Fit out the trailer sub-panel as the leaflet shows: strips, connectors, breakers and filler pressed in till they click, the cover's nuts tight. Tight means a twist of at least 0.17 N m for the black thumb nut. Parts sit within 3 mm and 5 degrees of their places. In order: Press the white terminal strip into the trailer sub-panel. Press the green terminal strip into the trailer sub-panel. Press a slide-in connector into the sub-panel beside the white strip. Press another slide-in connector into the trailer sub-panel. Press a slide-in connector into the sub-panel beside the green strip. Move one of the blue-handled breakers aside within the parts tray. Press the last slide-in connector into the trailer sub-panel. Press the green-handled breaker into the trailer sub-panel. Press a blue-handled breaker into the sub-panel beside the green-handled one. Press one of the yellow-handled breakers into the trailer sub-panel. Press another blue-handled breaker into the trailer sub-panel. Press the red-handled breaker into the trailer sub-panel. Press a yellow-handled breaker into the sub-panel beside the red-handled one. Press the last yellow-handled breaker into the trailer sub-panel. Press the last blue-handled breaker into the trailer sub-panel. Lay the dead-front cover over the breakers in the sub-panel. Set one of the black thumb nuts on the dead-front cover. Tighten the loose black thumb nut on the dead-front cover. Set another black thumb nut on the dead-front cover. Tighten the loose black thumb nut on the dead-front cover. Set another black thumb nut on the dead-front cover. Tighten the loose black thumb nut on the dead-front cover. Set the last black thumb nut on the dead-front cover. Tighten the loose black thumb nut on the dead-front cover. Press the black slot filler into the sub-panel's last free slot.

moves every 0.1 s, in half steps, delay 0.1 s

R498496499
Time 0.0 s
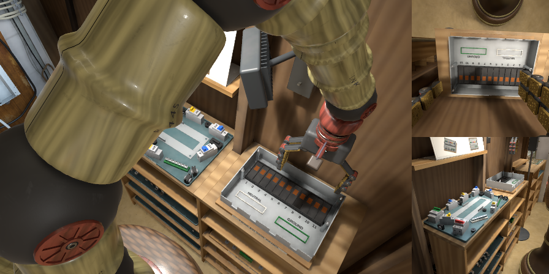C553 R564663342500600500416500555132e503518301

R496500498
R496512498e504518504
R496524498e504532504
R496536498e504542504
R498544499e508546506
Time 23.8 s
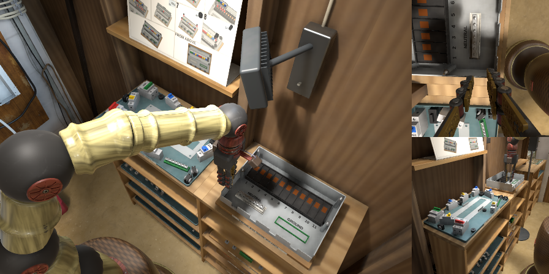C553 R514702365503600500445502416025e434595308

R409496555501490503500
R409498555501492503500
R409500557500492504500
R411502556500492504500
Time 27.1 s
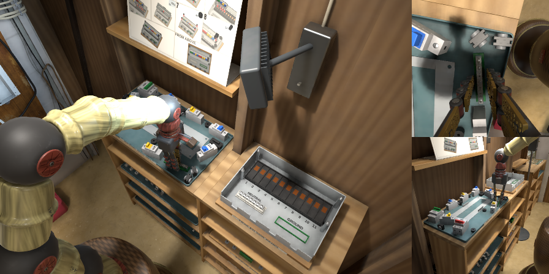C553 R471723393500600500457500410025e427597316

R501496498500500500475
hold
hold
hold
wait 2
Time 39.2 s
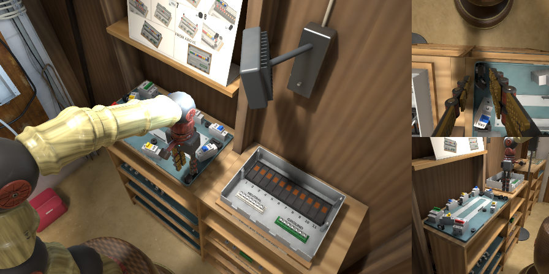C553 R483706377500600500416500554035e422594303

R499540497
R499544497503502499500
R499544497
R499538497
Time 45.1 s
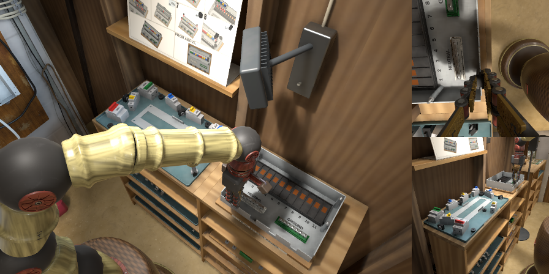C553 R521705349500600501438501422013e434595304

hold
R498498499497500496500
R497500501494500495500
R497502501491500491500
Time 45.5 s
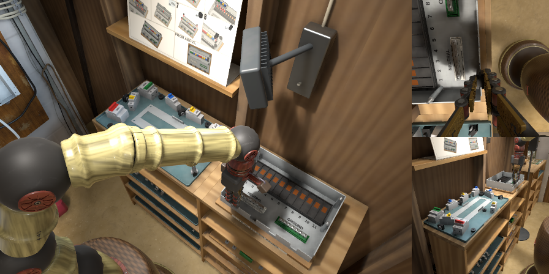C553 R521706349502600499438500422013e434595305

R497502501490498488500
R497500501492498489500
R497498501495500493500
R498500499
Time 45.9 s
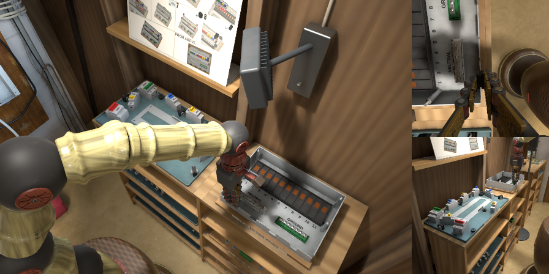C553 R521707349509599492438500421013e432595305

R498504499
R498506499
R498504499
R496500500502500501500
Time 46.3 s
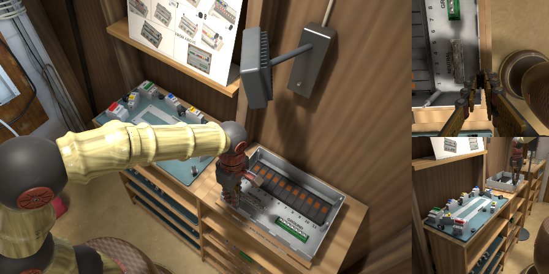C553 R520708349509599492438500421013e433595305

R496498500503500504500
R498500499505500507500
R502502496508500511500
R502506496510500512500
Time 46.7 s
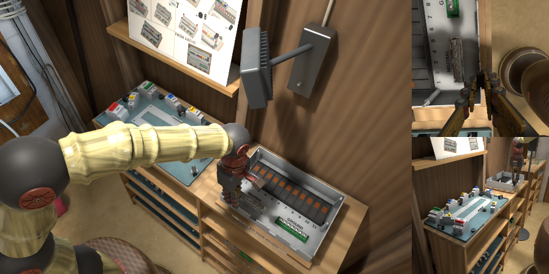C553 R520708349505600495438500421013e433595305

R502508496509500509500
R499512497
R498518499
R496516500500500500500
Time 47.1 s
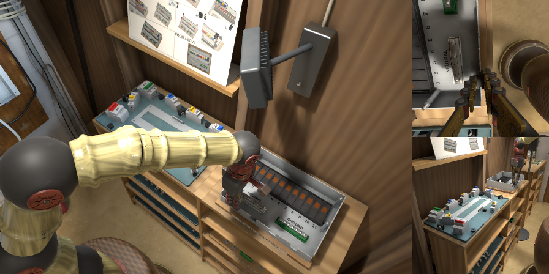C553 R521711349500600500438500421013e437596306

R496518498
R496516498
R496518498
R497522501
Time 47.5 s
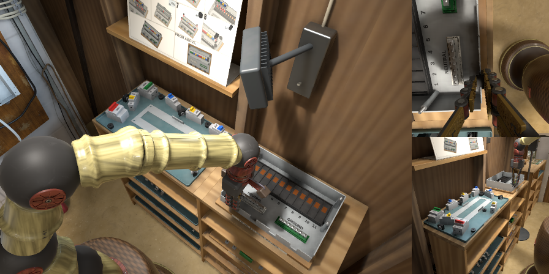C553 R521713349500600500438501421013e438596306

R497520501
hold
hold
R496508498
R496502498
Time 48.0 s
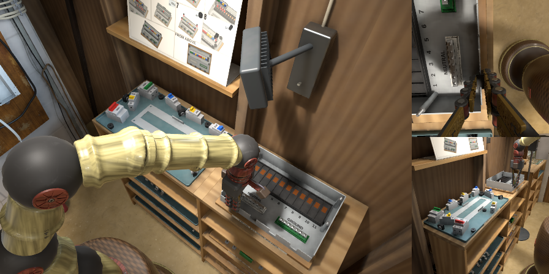C553 R521714349500600500438500421013e438597307

R496500498
R496498498
hold
hold
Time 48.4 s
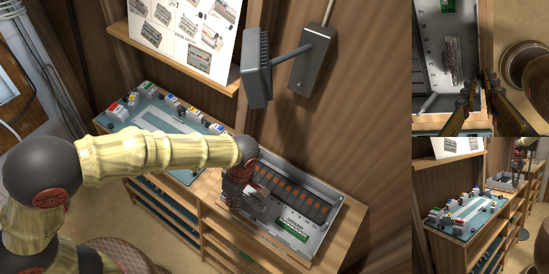C553 R521714349500600500438500421013e438597306

R498496499
R498494499
hold
hold
R498494499500500500522
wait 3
R498494499
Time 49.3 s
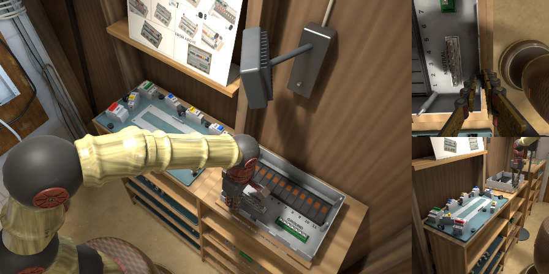C553 R521713349500600500438500421019e438596306

hold
hold
hold
R498490499
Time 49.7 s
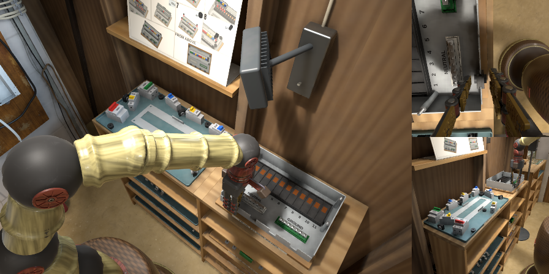C553 R521713349500600500438500421035e438596306

R496476498
R493462505500504500500
R484452514500508500500
R471456530498516499500
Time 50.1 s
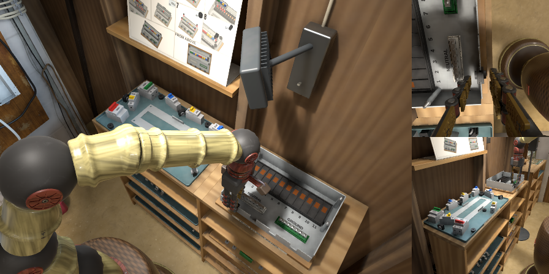C553 R520708350500600500437500423035e436596305

R457470545498524499500
R447484556498530499500
R442488561496534498500
R441490560498534499500
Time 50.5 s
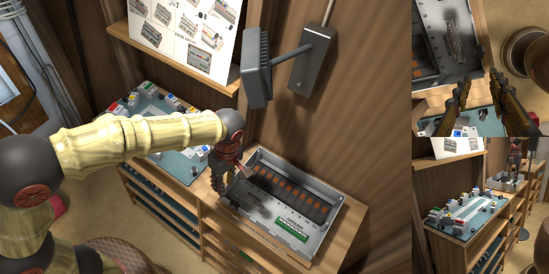C553 R510702362501600497421499439035e430594306

R442492561498534499500
R442494561498534499500
R445496560498532499500
R448498554500530500500
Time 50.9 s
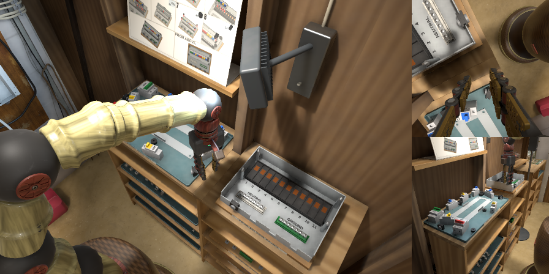C553 R499701374502600495409499458035e429594308

R453500548500528500500
R462504539500522500500
R470508532500518500500
R478514520502514501500
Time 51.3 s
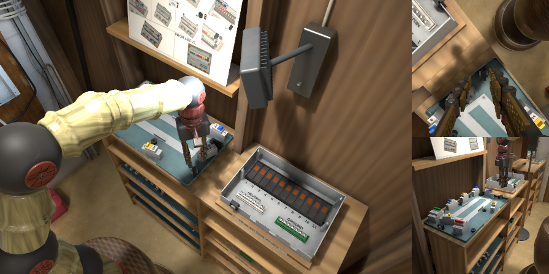C553 R489702384502600493403500475035e428595311

R488516510502508501500
R496512500
R499506497
hold
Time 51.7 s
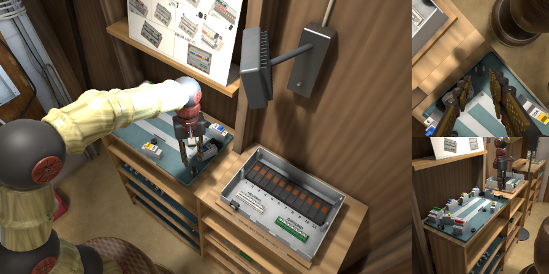C553 R487706386501600493402500481035e429595313

hold
R501496498
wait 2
R502496496
hold
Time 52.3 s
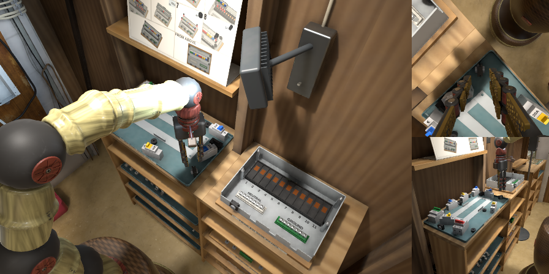C553 R487706387501600493402500480035e429595313

hold
hold
R502510496
R502526496
R500540496
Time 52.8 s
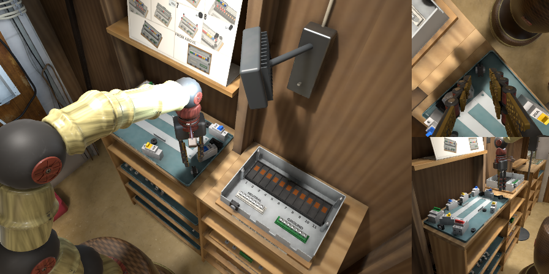C553 R487707386501600493402500480035e430596314

R500544496
R501544494
R501538494
R500528496
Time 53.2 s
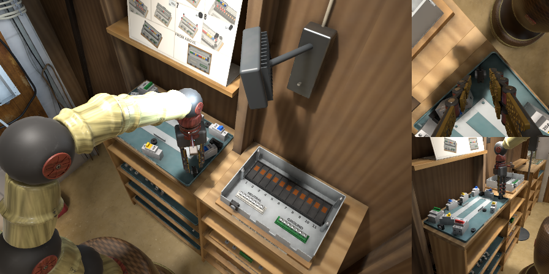C553 R488718386501600493402499481035e432598317

R500516496
R499508497
hold
hold
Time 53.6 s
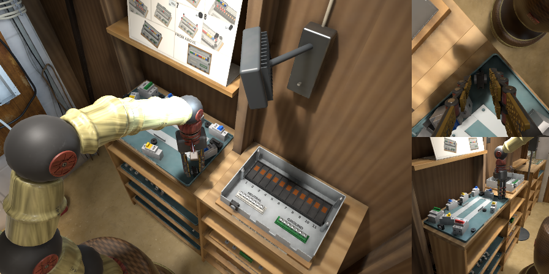C553 R488721385501600493402500481035e433598318

hold
R499496497500500500465
hold
hold
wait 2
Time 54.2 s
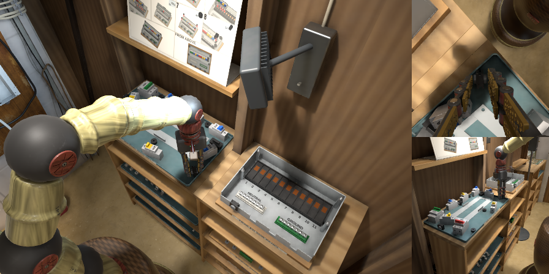C553 R487721385501600493402500480026e433598318

hold
hold
hold
hold
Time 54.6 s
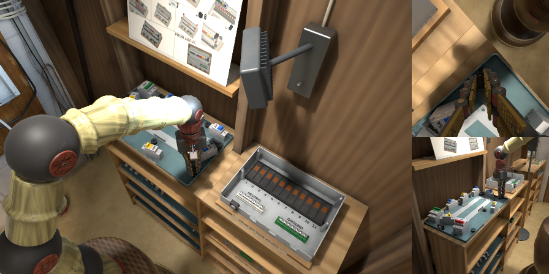C553 R487721385501600493402500480013e433598318

hold
R501490498
R501478498
R506464492501498498500
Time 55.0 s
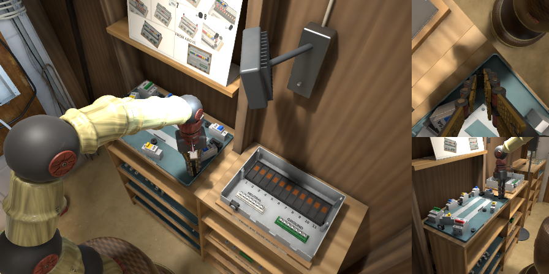C553 R488719385501600493402500480013e432598317

R513454482501494498500
R525450468500488500500
R539450455500480500500
R549452444501476498500
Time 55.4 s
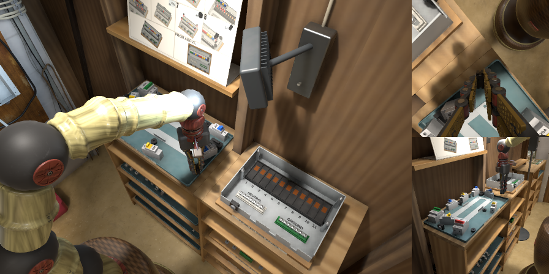C553 R493710379502600494404500471013e429595311

R556452434502474496500
R560456430500472496500
R562464426499470497500
R567476426497470496500
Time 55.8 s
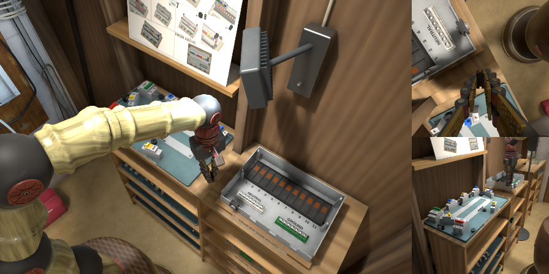C553 R505701365505600497412503452013e427594304

R569486425497470496500
R570496428497470496500
R571502431496470498500
R569506439496474500500
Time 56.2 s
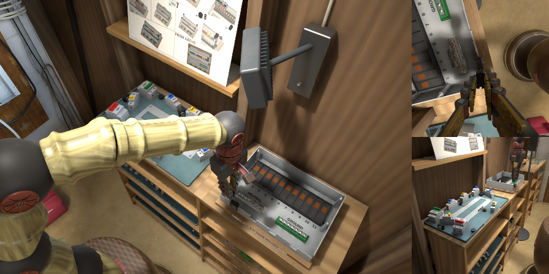C553 R518700351506600497423503436013e429594303

R562508448497478501500
R552510459497480501500
R540512464496484500500
R528514476496490500500
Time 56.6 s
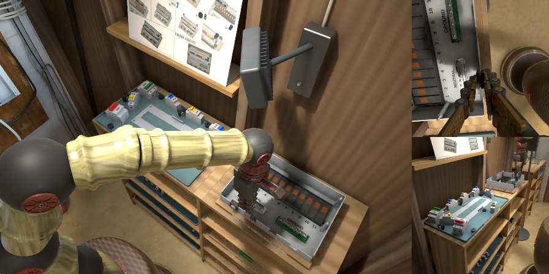C553 R531702341505600497435501424013e436595304

R516516486498494499500
R505512494
R499504497
hold
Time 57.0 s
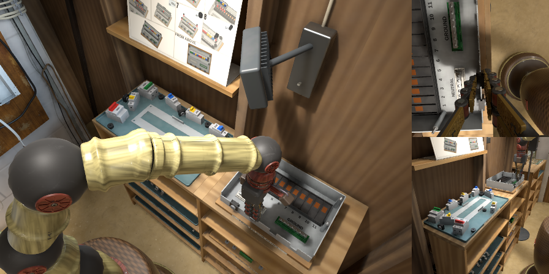C553 R535705338505600496438500422013e441596305

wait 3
R497498501
hold
R496496500
hold
hold
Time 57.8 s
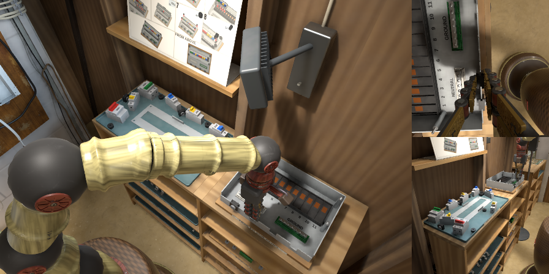C553 R535705338506600496438500422013e440596305

R498500499503500504500
R498502499505500507500
R501504498508500511500
R499502497510500512500
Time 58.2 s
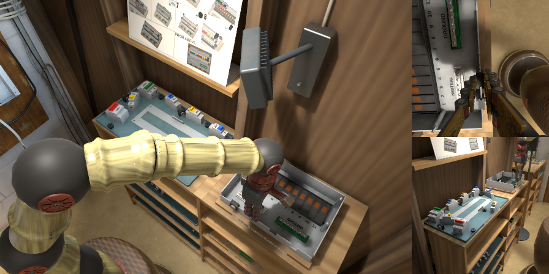C553 R535706338501600499438500422013e443597305

R499502497509500509500
R498500499506500505500
R497502501503500504500
R496504498
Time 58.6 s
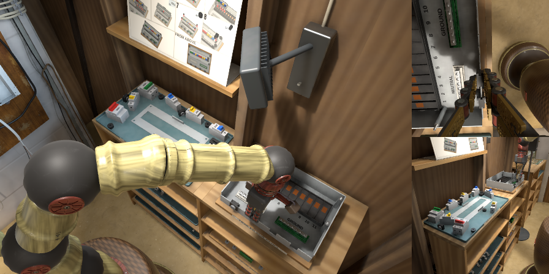C553 R535707338495600504438500422013e446597305

R496504498
R498502499
R499500497499500497500
R502500496497500496500
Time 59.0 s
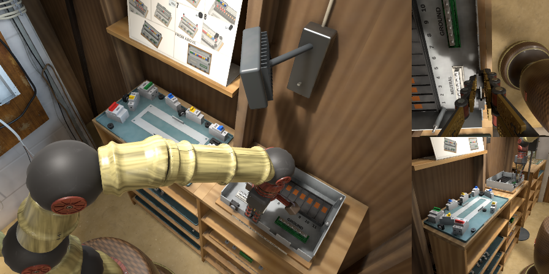C553 R535708338496600504438500422013e446598305

R498500499495500493500
R495500502492500489500
R494502504493500487500
R495504502494500490500
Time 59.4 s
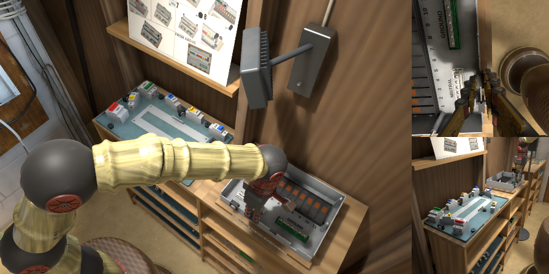C553 R535709338503600499438501422013e443597305

R495510502
R495514502498500499500
R496518500
R496516500500500500500
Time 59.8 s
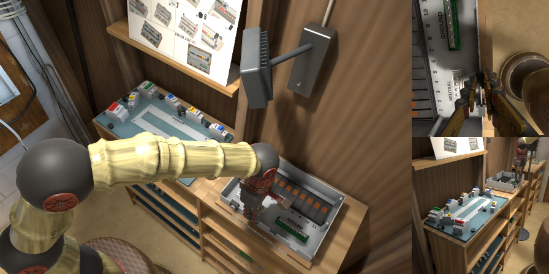C553 R535712338505600496438500422013e443597306

R496516500
R496522500
R496524500
R496518500
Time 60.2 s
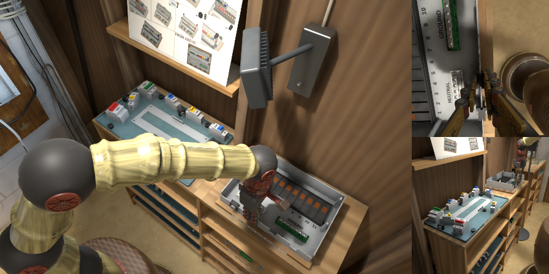C553 R535714338506600496438501422013e444598306

hold
hold
R496512500
R496506500
R496504500
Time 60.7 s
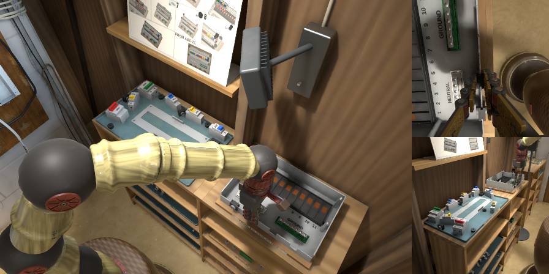C553 R535714338506600496438500422013e444598306

R496502500
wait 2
R496498500
R496494498
hold
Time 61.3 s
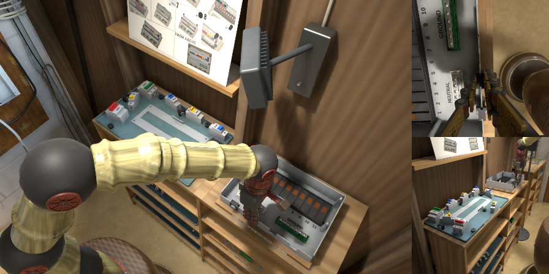C553 R535714338505600496438500422013e444598306

hold
R497494501500500500518
hold
hold
hold
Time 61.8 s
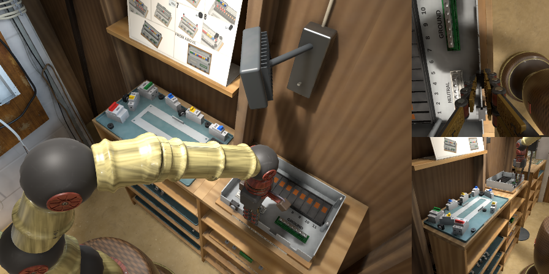C553 R535714338505600496438500422013e443598306

hold
hold
hold
hold
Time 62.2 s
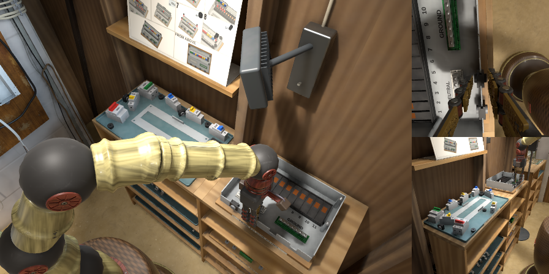C553 R535713338505600496438500422031e443598306

R496488498
R496472500
R486460511500504500500
R469460529501508498500
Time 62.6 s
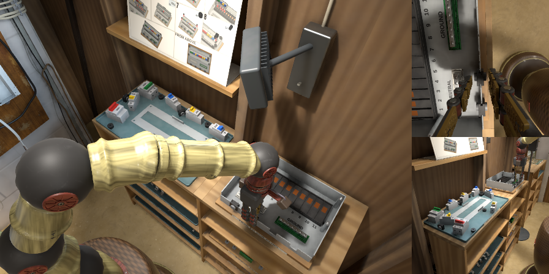C553 R534710339505600496438500422031e442597305

R451468547503512499500
R437478562503518499500
R430486572503522499500
R425490578503522499500
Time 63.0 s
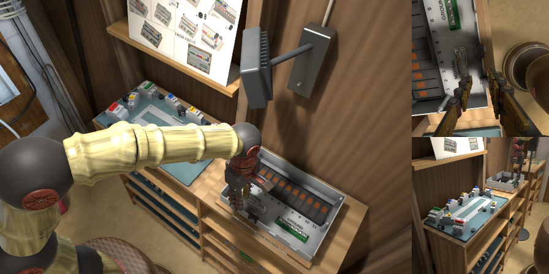C553 R521704352506600497428502431031e433595305

R425492578504522500500
R423494577504522500500
R425494578504522500500
R425494578504522500500
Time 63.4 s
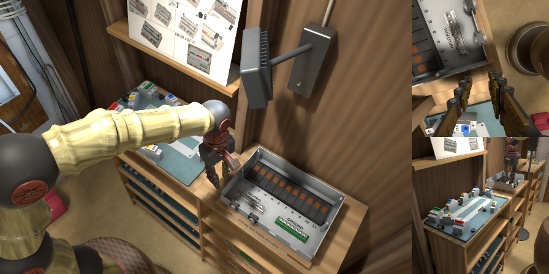C553 R505703370507600497417505444031e428594306

R425496577504524500500
R425496577504524500500
R425498578504522500500
R425498578506522501500
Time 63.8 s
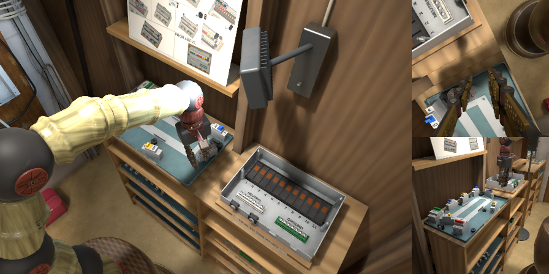C553 R491702385508600498410507458031e426594308

R425498578506522501500
R425496578506522501500
R426496579504524502500
R427498577504524502500
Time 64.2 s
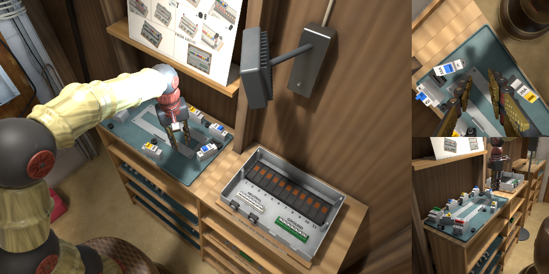C553 R475702402509600499404508474031e425595314

R427498577506522501500
R427496577506522501500
R427496577506522501500
R426498579504522500500
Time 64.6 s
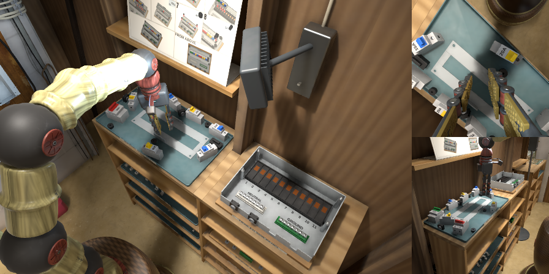C553 R457702422510600500401510493031e424598326

R426498579504522500500
R426498579506522501500
R427498577506524501500
R427498577506524501500
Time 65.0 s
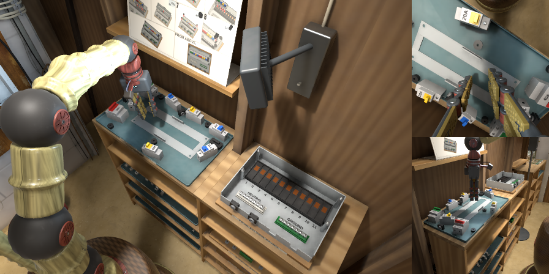C553 R443702437510599500401510508031e422600336

R429498578505522503500
R429498578504522502500
R429498578504522500500
R429500578506522501500
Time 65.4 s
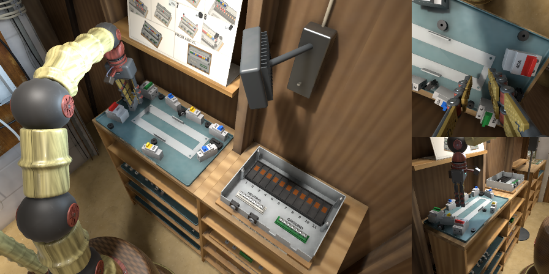C553 R427702455511599501404510525031e417607350

R433500574506520501500
R442500567504518502500
R451502556504516502500
R460506547504514502500
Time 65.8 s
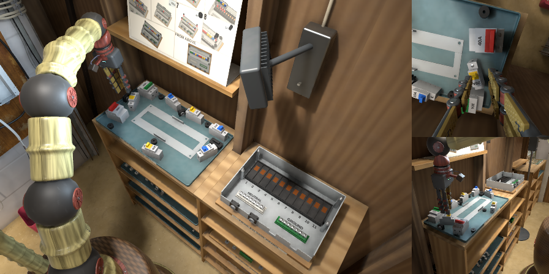C553 R412703472511599501409510541031e411618367

R472508533504510500500
R483512520
R494510508502502501500
hold
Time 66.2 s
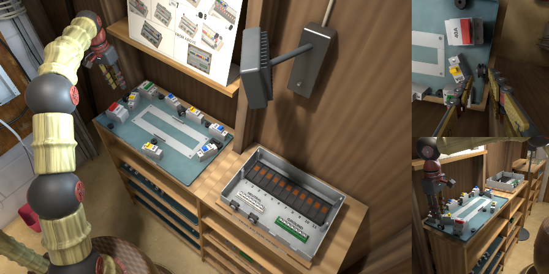C553 R407706478511599502411509545031e408622372

hold
hold
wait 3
R502496496
R503496495
